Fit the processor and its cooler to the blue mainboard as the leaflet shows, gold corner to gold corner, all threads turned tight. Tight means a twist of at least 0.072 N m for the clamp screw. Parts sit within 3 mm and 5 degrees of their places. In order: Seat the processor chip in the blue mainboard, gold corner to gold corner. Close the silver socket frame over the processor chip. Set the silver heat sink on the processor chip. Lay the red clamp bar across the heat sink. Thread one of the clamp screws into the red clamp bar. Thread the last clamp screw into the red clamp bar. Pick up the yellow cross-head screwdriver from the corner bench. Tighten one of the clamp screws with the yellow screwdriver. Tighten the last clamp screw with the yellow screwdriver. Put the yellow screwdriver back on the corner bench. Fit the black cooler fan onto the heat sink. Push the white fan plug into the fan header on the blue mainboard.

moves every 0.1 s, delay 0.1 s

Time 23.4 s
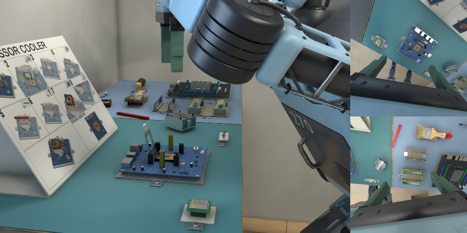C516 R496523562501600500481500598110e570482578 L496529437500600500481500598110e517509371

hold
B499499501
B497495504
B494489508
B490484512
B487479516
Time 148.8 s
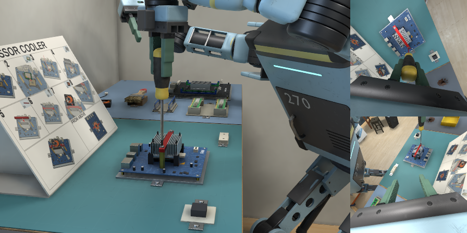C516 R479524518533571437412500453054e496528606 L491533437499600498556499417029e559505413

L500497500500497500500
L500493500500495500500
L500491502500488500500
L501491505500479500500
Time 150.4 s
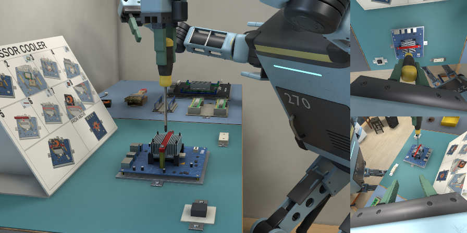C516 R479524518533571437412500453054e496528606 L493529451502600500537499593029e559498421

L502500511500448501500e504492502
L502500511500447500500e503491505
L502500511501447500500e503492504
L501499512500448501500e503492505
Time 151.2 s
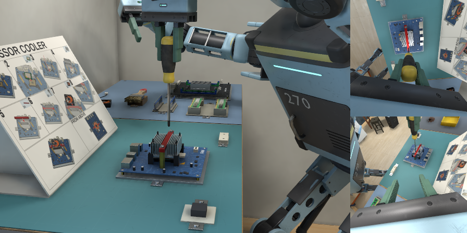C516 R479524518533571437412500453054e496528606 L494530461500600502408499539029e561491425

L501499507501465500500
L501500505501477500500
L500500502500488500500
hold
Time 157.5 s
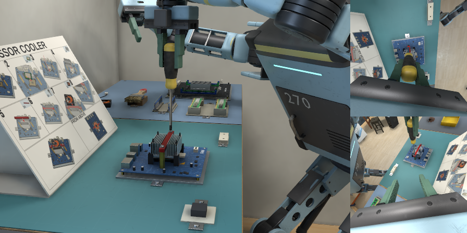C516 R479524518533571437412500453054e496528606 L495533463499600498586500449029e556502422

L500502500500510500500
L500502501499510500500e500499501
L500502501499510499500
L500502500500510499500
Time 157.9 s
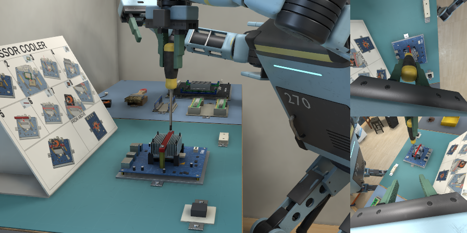C516 R479524518533571438412500453054e496528606 L495533463499600498580500440029e556502422

L500502500500510500500
L500502500500510500500
L500502500500511500500
L500502500500511500500
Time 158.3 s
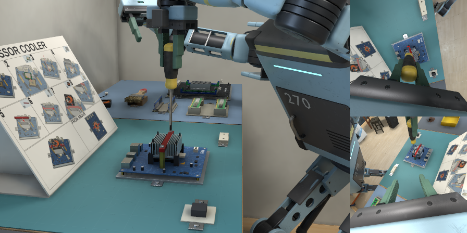C516 R479524518533571437412500453054e496528606 L495533463499600498572500431029e556503422

L500502501500510500500
L500502501499510499500
L500502501499511499500
L500500500500499500500
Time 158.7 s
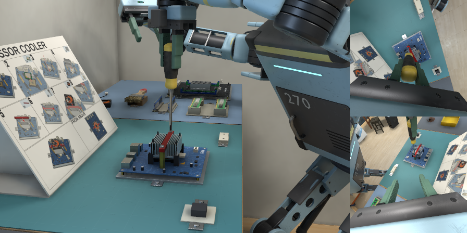C516 R479524518533571437412500453054e496528606 L495533463499600498564499423029e555503422

hold
hold
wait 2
L500500500500499500500
L500499500500498500500
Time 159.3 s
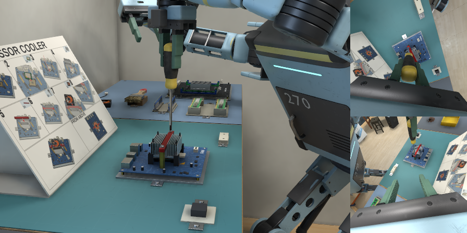C516 R479524518533571437412500453054e496528606 L495533463499600498566499425029e555503422

L500497500500497500500
L500493500500495500500
L503491499499489498500
L505491498497480496500
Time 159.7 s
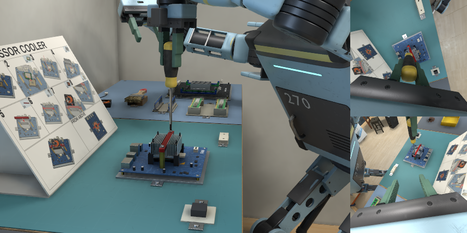C516 R479524518533571437412500453054e496528606 L495532463499600498569499428029e555503422

L509494498496468493500e501489512
L512496498495458490500e503486514
L514497497496452488500e502490511
L514498499498450488500e500497505
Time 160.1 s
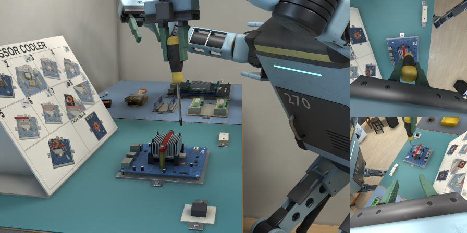C516 R479524518533571437412500453054e496528606 L498529462511599495593488465029e556498427

L513500500501449488500e501501495
R501500497 L512499500503449488500e504502486
R506500489 L511499501506450489500e508503475
R511500478 L510499502508450490500e513503466
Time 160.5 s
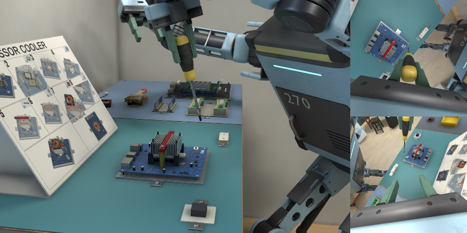C516 R479524517533571437412500453054e496528606 L504529462528595511588470536029e557498426

R518500466 L509498502509450491500e519503459
R523499456 L507498502510451493500
R526499450 L505498502512451495500
R527500448e487492467 L504498501513451498500e537509450
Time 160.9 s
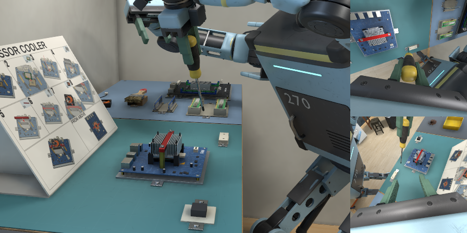C516 R486524504533571438412500453054e492527599 L508528463520589542538454580029e565499409

R527500447e489490464 L503497500513451500500e538517451
R527500448e490490461 L503497499512454502500e538516458
R525502452e492493464 L502497499510465503500
R522507458e494497468 L501497499507477502500
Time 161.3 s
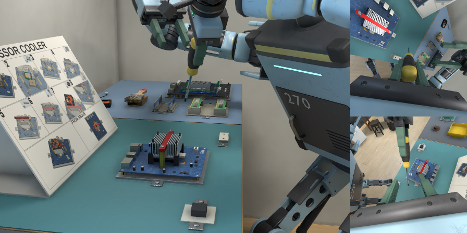C516 R498524482533571438412500453054e487523583 L509528463484579559480439576029e581504390

R517513467e496500475 L500498500503488501500
R512518475
R508517483
R506514487
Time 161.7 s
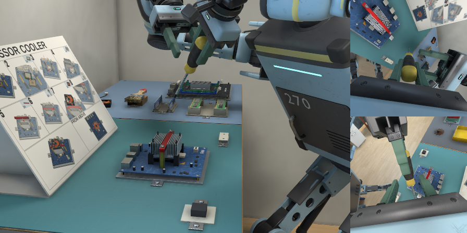C516 R506529467533571438412500453054e486522571 L510527463469575559465434566029e587504386

R504509492
R503505496500500500460
R501502499500500500460
R500501500500500500460
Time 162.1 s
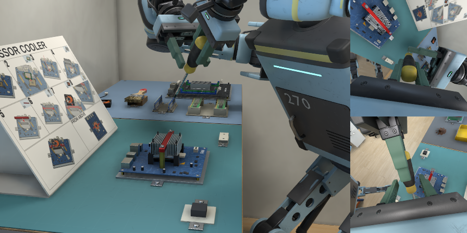C516 R508534463533571438412500453049e485524568 L510527463469575559465434566029e587504386

R500500500500500500466
R500500500
hold
hold
L500500500500499500525
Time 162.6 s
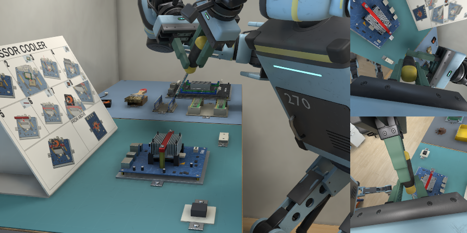C516 R508534463533571438412500453030e485524568 L510527463470575559465434566029e587504386

hold
L500500500
hold
L501498498
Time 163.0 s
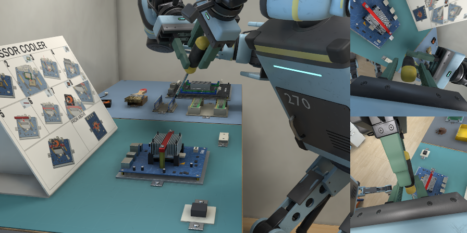C516 R508534463533571438412500453030e485524568 L510527463469575559465434566054e587504386

L503493494
L506485487
L510477480e511501493
R499500504500502500500 L516478473498500499500e513504491
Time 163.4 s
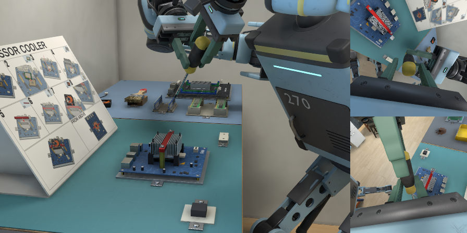C516 R508534463533571438412500453030e485524568 L511522459469575559465434566054e589503385

R496502511501506500500 L522489469495500497500
R492504524503513500500 L528504466491500495500
R487506540504521501500e509493547 L533519464488501494500
R483508552506527501500e515491556 L537529461486501493500e524514485
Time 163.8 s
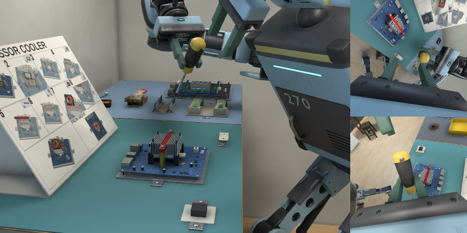C516 R506535470524573436406501466030e486524575 L522520445473581551462442572054e597505381

R481510558507530501500e519493556 L538532460485500492500
R480511560507531500500e523496555 L538533459485500492500
R480510562507531499500 L538533460485500492500
R481510563507531498500 L539532460485500492500
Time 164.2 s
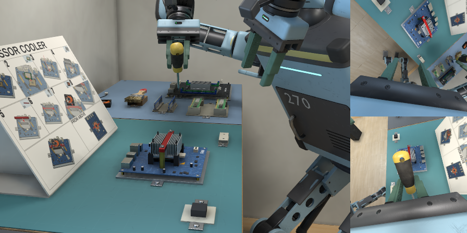C516 R497539495494578438401501510030e493521599 L538534428482593533457463582054e609510375

R481511563507532498500 L538532460485500491500
R481510563507532497500 L537531461485500492500
R482510563507532496500 L536529462485500492500
R483510564506532495500 L531525467487500493500e526509497
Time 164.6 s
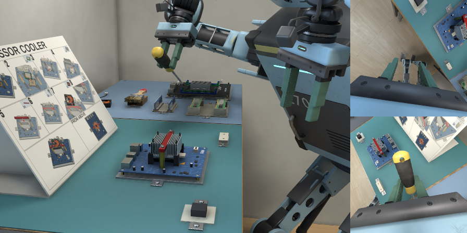C516 R489544522472584454416501554030e505524618 L554547411493599511454487588054e622516371

R483510564505532495500 L522518477491500495500
R484510564505531495500 L513510487495500497500
R484510565504532494500 L505504494
R484509565503532493500
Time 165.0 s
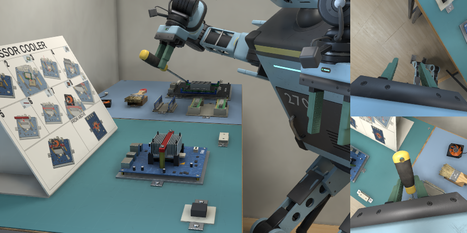C516 R482548549461589476450501587030e517529630 L563554402500600500453500588054e630520370

R485509564503532493500
R486510564502532493500
R486510564501532493500e521510511 Le499499500
R486509563500532493500
